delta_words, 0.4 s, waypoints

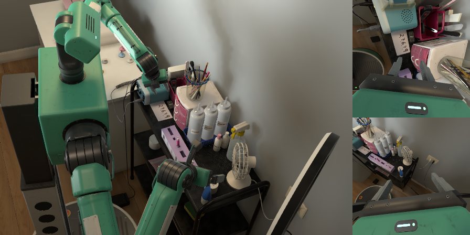R 167 1065 772, 49 67 55, 85 -25 -46, 110. L 32 1343 1431, 33 92 19, 94 -34 3, 50. Base. Camera 1527, 6 73 68, 100 -8 0

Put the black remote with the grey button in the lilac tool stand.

R right 0 L right 6 down 5 away 58 tipaway 9 cw 27 tipleft 7 B500500500
